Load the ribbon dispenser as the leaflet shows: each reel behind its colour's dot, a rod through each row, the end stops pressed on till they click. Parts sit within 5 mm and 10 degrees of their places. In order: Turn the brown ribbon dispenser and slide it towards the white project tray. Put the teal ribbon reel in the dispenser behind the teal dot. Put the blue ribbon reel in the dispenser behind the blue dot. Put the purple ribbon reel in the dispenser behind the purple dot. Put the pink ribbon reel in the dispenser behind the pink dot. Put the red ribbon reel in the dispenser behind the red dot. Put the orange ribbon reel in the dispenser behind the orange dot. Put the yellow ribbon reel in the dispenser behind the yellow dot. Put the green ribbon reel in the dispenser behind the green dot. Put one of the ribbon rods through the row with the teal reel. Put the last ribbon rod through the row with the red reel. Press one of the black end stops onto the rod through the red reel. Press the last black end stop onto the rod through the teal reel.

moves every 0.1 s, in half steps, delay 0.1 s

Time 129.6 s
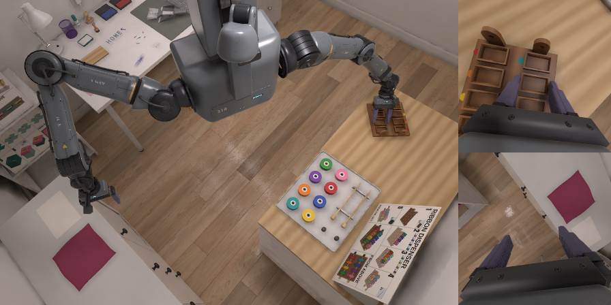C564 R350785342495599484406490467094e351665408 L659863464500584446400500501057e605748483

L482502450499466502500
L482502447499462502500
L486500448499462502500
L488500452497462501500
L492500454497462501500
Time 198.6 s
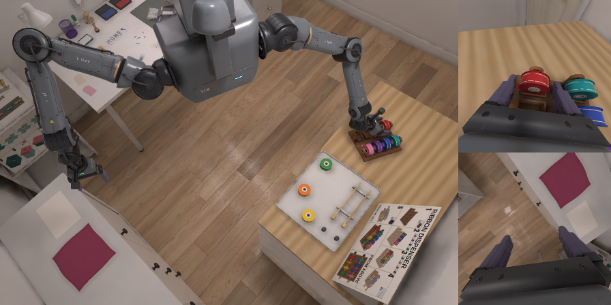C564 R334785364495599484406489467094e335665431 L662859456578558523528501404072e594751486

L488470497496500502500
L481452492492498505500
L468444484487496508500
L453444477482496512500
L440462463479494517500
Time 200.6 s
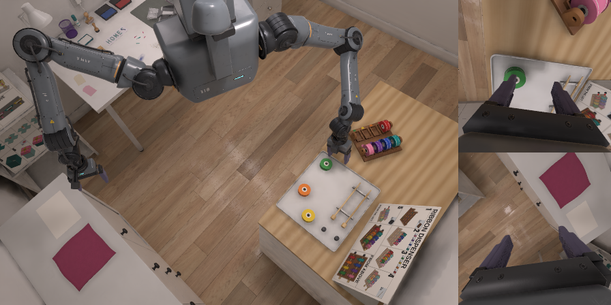C564 R334785364495599484406489467094e335665431 L592848407512596475575475439072e595747493

L425502444480488527500
L426500442479486529500
L426502445480486530500
L426502445482488531500
L426508442484490528500
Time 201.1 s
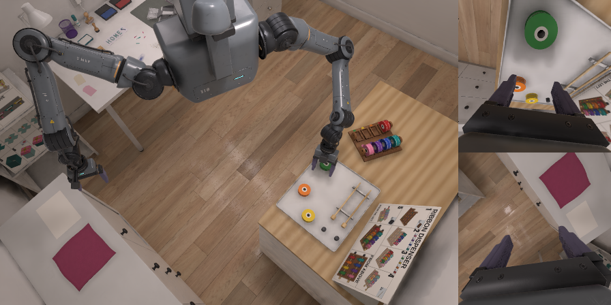C564 R334785364495599484406489467094e335665431 L572849392490590457587487453072e589757492

L428514446486492525500
L437520454491494518500
L451522466494496513500
L469514478
L488506490501498503500
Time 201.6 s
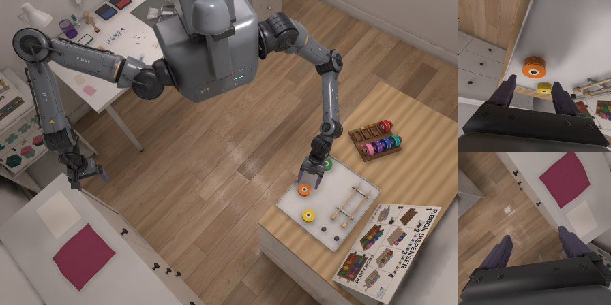C564 R334785364494599484406489467094e335665431 L555854379477582448591499459072e579769486

L497502498
L500502500500500500500
hold
L500500500
hold
L500504500
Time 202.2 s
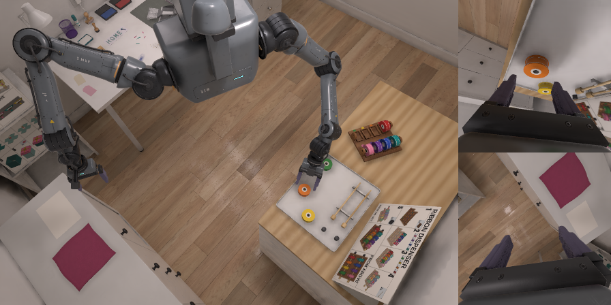C564 R334785364495599484406489467094e335665431 L554854378477582448591500460072e578771485

L498512499
L496528495
L495540492499500502500
L497540491
L500534493498500499494
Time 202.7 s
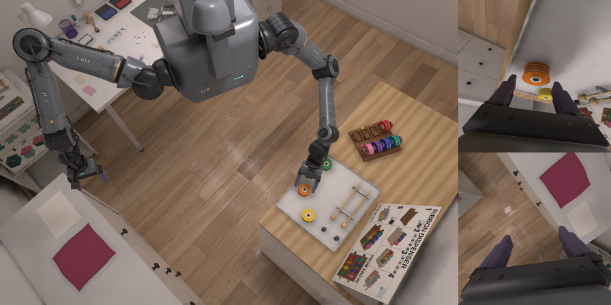C564 R334785364495599484406489467094e335665431 L553861377476582448591501459072e576773483

L499522497
L500512500
L500504500
L498500499500500500494
hold
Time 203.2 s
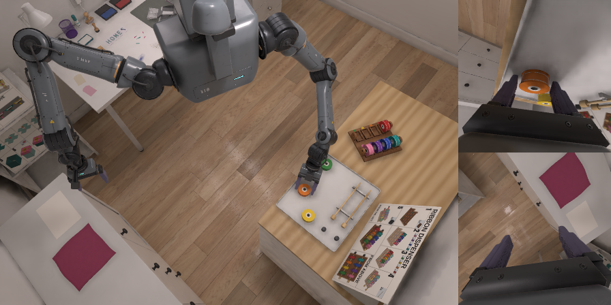C564 R334785364495599484406489467094e335665431 L553865376477582447591500459061e573775481

L500500500500500500494
hold
L500500500500500500494
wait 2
L500498500
L500492500501500498500
L498474499503502492500
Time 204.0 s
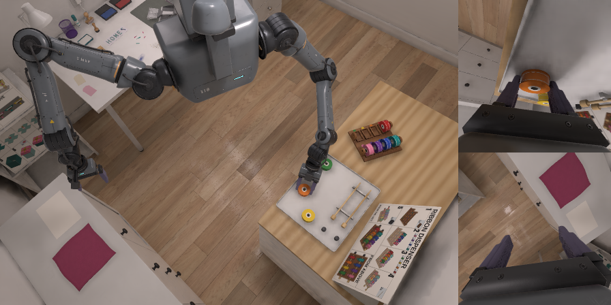C564 R334785364495599484406489467094e335665431 L553865376477582447591500459057e573775481

L498456499505504489500
L505442503506506483500
L517436511508508477500
L534448529512508474500
L554466545516510472500
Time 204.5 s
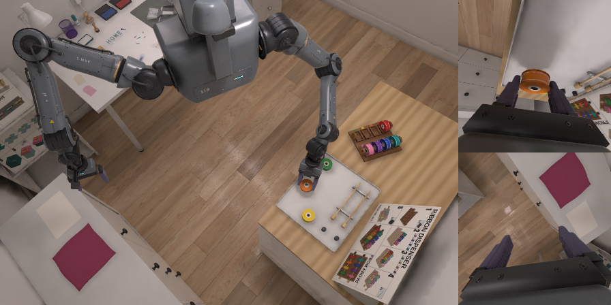C564 R334785364495599484406489467094e335665431 L555851378488588453588488454057e579771482

L570482558517512470500
L577492565517512470500
L578496568520514470500
L579496566521514471500
L581494562521514471500
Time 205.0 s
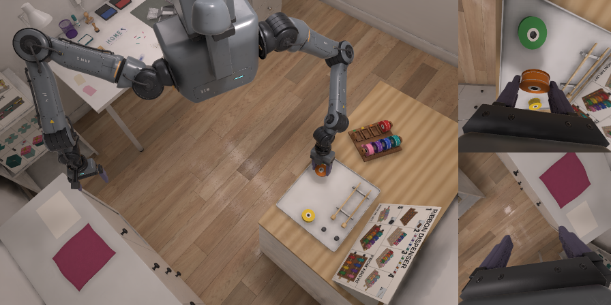C564 R334785364495599484406490467094e335665431 L575847395510595469576473441057e588759487

L583494564521514471500
L579496561521514471500
L578496560523514472500
L579494559522512474500
L580494557522512474500
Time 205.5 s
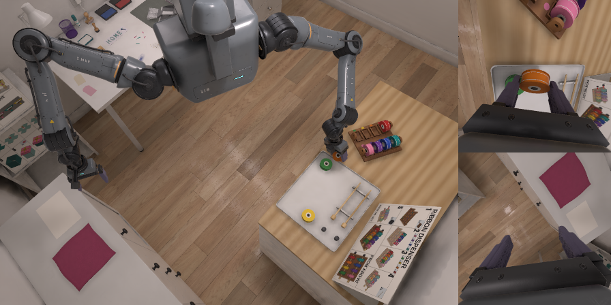C564 R334785364495599484406489467094e335665431 L597845412532594486559469425057e594749490

L577494558523512472500
L575492556525512473500
L575492554525512473500
L573490553525512473500
L570490553526510474500
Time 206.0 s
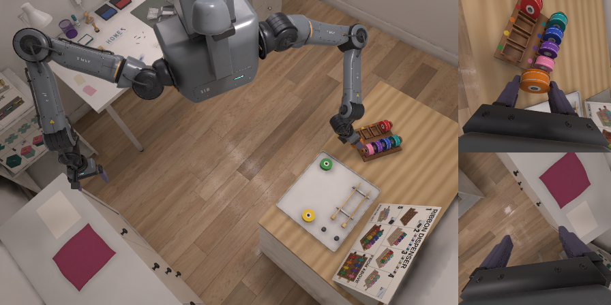C564 R334785364495599484406489467094e335665431 L619843428555584501541474413057e598742492

L570490553526508474500
L570492553528508475500
L570494553527506477500
L569500552525506480500
L564506552524504482500
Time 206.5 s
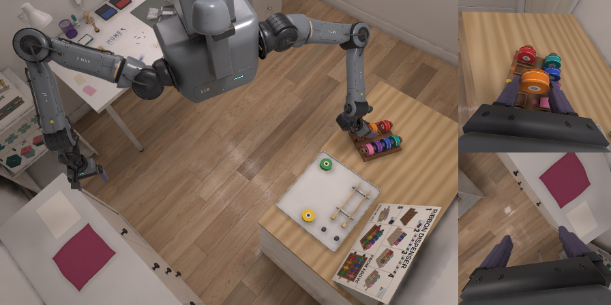C564 R334785364495599484406489467094e335665431 L638841443573567516530490405057e599740492

L554510545519502486500
L540512533512502493500
L524508518505502496500
L511504509
hold
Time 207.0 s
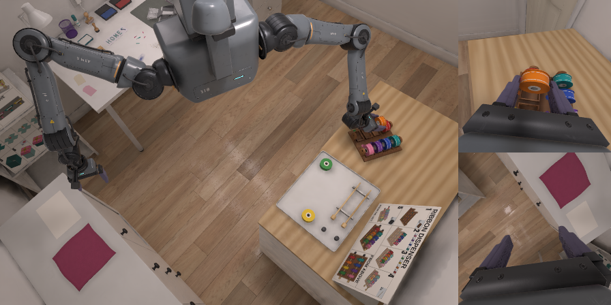C564 R334785364495599484406489467094e335665431 L650844452579557523528500404057e599740490

hold
hold
L500508500
L501520498
L501544498
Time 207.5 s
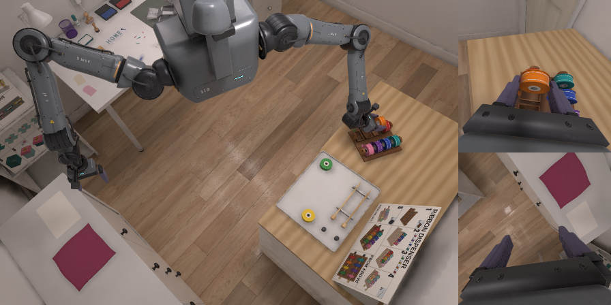C564 R334785364495599484406489467094e335665431 L650845453579557523528500404057e599740490

L500562500502500501500
L497558501
L498544499500502500515
L500528500
L500514500
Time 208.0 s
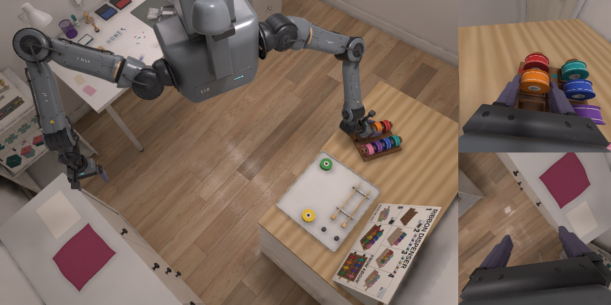C564 R334785364495599484406489467094e335665431 L650859452579558523527501404057e596749485

hold
hold
hold
hold
hold
L498496499
